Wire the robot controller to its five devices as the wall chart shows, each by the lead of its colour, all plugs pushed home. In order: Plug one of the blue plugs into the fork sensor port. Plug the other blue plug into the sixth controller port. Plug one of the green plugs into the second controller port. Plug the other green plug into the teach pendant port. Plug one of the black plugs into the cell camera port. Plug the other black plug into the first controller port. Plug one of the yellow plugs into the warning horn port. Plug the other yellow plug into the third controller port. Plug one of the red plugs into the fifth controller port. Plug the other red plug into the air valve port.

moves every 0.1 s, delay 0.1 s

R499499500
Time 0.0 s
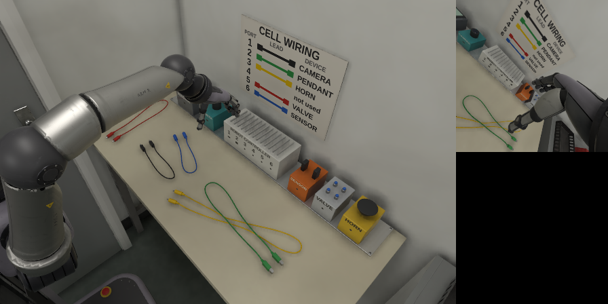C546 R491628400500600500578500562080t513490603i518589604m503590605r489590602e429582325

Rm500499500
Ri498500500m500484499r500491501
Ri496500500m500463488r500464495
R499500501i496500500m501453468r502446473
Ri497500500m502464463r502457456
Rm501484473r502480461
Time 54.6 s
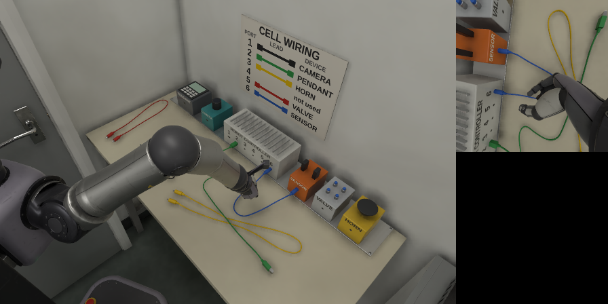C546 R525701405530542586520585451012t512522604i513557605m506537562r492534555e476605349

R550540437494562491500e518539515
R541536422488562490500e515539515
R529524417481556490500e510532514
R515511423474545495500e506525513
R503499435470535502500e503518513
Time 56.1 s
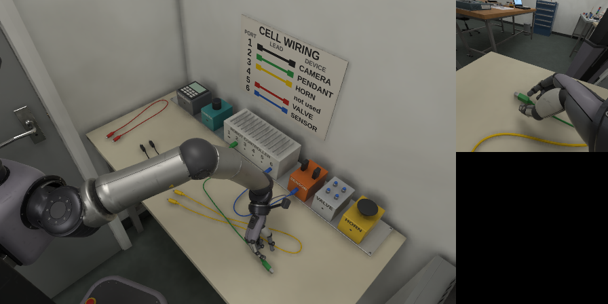C546 R525715353542580458423507437012t512522604i513557605m506537562r492534555e481625363

R489499504502503509500e500503502
R495499502e500502502
Re500501501
hold
hold
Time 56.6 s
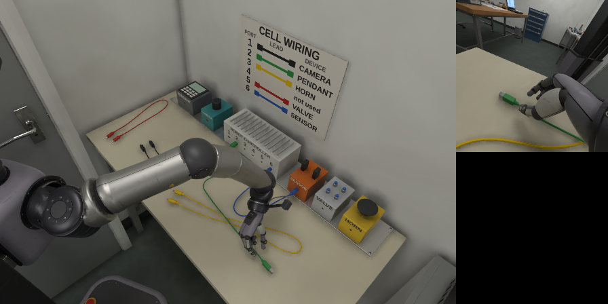C546 R521715354532585458420500440012t512522604i513557605m506537562r492534555e481626364

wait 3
R502501495
R505503490
R509508485
R510511484500501500500
R509515486
R506516490
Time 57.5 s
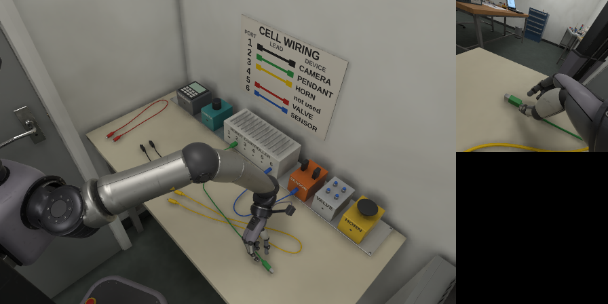C546 R524718350531585458420500440012t512522604i513557605m506537562r492534555e483630362

R503514494
R501511497
hold
hold
R499500500
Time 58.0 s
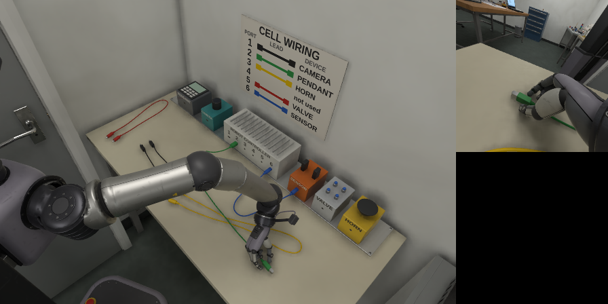C546 R526724348531585458420500441011t513522604i513557605m506537562r492534555e483635362

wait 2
Rt500503500i500496500
Rt500504500i500495500
Ri500495500
Rt500504500i501494500
Ri501494500
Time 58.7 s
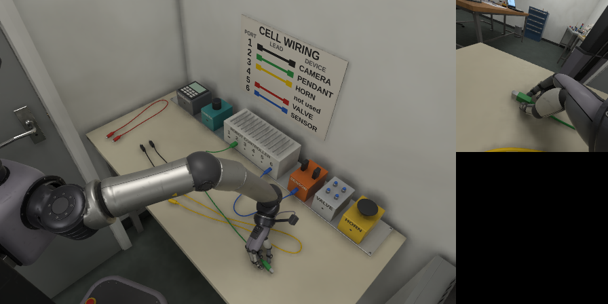C546 R526724348531585458420500441005t513526604i513551606m506537562r492534555e483635362

Rt500503500i501494500
Rt499500500i500498499
Rt500509497i501490496m500500499r500500499
Rt501518493i503482491m500500497r500500497
Rt501517494i503484493
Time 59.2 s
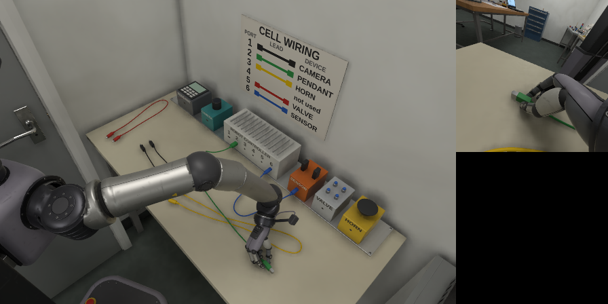C546 R526724348531585458420500440001t513528604i515547605m506537560r492534554e483635362

Rt500509497i501491497m500500497
Rm500500497r500500498
Rt501509497r500500498
Rm500500497r500500498
hold
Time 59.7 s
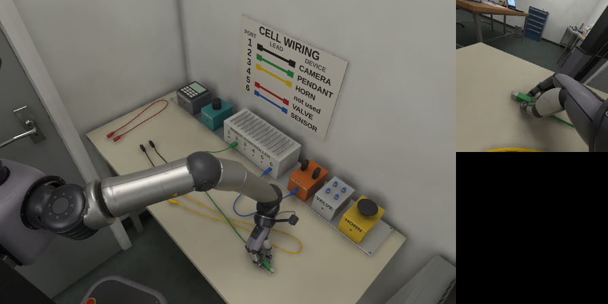C546 R526724348531585458420500441002t513528604i514548605m506537556r492534551e483635362

Rm500500498r500500498
Rm500500498
R499496500
R499489500m500501498r500501498
R497477502499498500500
R495465505500494500500
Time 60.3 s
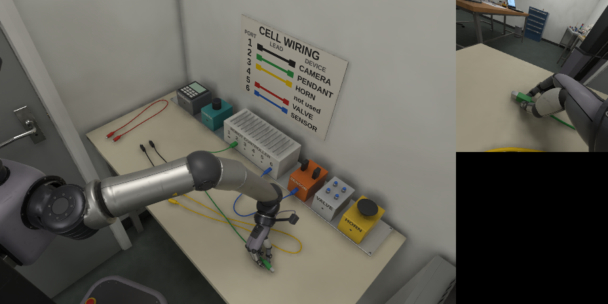C546 R526721348531585458420500440002t513528604i514548605m506538553r492534548e483632361

R490460510500487500500
R486461515500478499500r500501499
R483468518499472499500t501512496i502488495
R482474520499468500500t501509497i501490496r500501500e477458513
R482480521499467500500t501510497i501489496
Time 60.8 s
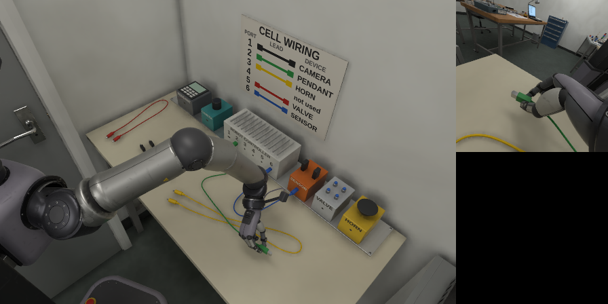C546 R520705355545585471446500416002t513528604i513548605m506538553r492536547e477613362

R482483521500467500500t501513496i502487495
R481485521500467500500t502516495i503485494
R481487520500467500500t502518493i503483492
R482488520500467500500t502520492i503481491
R483489521500467500500t503521491i502478489
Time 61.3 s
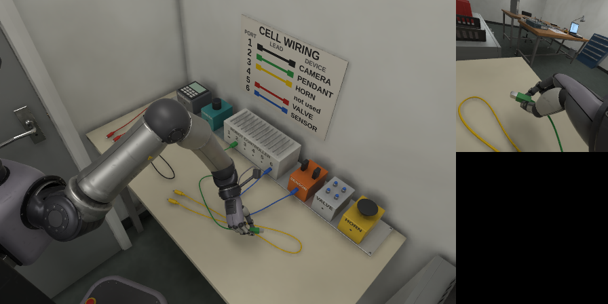C546 R514700364553584493488500401001t512529604i518547605m506538553r492536547e466600367

R483489521500467501500
R483490521500467501500t506521491
R485491518500471500500i504479490
R488493515500477500500t504518493i503482492
R492495511500485500500t502511496i502489496r500501499
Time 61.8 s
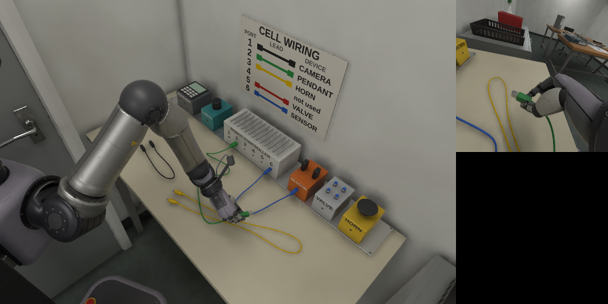C546 R507696374550585518535500406001t514529604i515548605m506538553r492536547e457592370

R495497506t501508497i501491496
Ri500490496
hold
R499499500i501491497
hold
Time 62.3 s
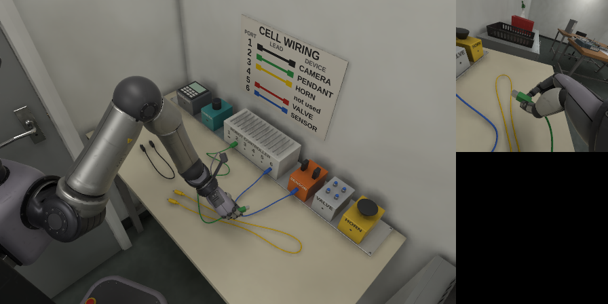C546 R507696375549585520539500408002t514528604i513548605m506538553r492537546e456591370

B501500502
B506501511
B514502528
B523504544
B527505553
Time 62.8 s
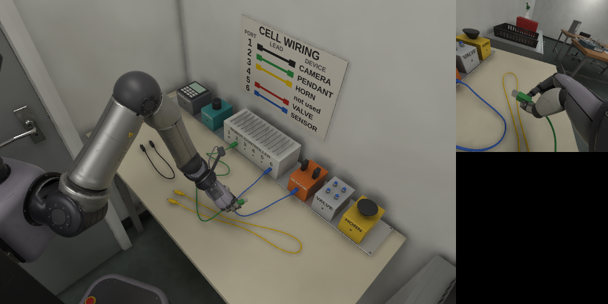C546 R504696389548585524545500411002t514528604i513548605m506538553r492537546e454591381

B527505552
B521504541
B511502522
hold
hold
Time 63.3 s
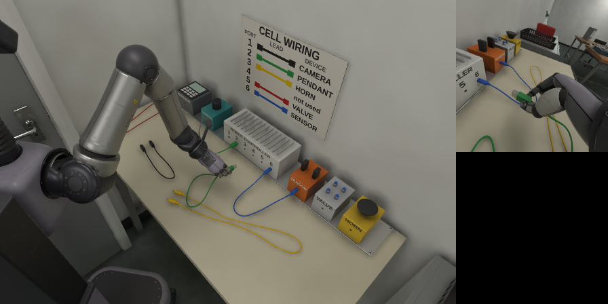C546 R499696413545585529555500417002t514528604i513548605m506538553r492537546e450591399

hold
hold
hold
hold
hold
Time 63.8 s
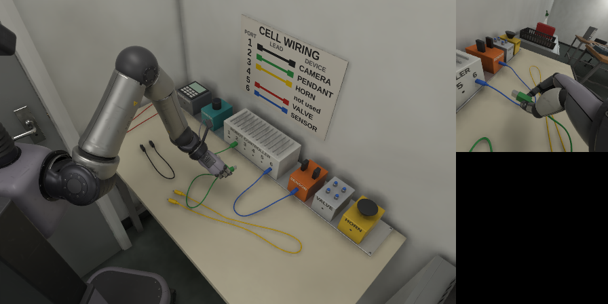C546 R499696413545585529555500417002t514528604i513548605m506538553r492537546e450591399

R495497505
R491495513
R483492525501500501500
R476491535504500502500
R468492545509499506500
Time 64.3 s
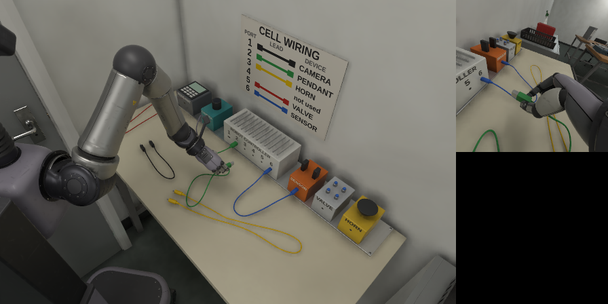C546 R493694422543585531555503417002t514528604i513548605m506538553r492537546e448590399

R463494552514498509500
R460497556519498513500
R458500557522497515500
R457503557524497517500t500511497i502488496
R457505557525497518500t501514495i503485494
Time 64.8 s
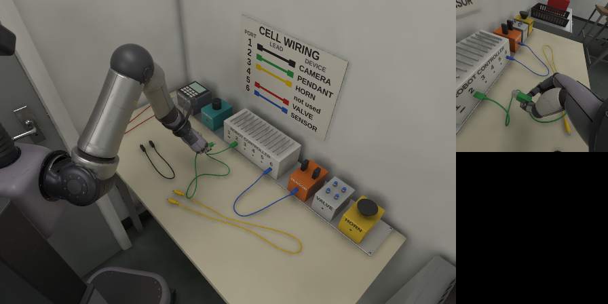C546 R478693444528580553555532423002t514528604i513548605m506538553r492537546e448590398

R457507557526497519500t501516494i503483493
R457508557526497520500t502518493i503481491
R458510556526497520500t502520492i503479490
R458511556526497520500t503521491i504478489
R458512557526496520500
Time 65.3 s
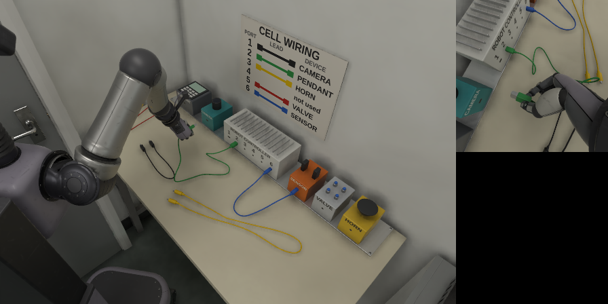C546 R458697472504556583541575448001t513529604i513547605m506538553r492537546e451595403

R457514558526496521500
R457516558526496522500
R459517558526496522500
R463519559526497522500
R469522559525497521500
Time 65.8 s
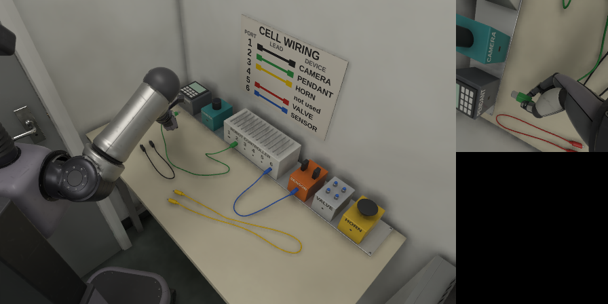C546 R441702495487525596518596478001t513529604i513547605m506538553r492537546e461617411

R478526553522498517500
R488529544517499513500
R498528531
R504524520505500504500
R505517511
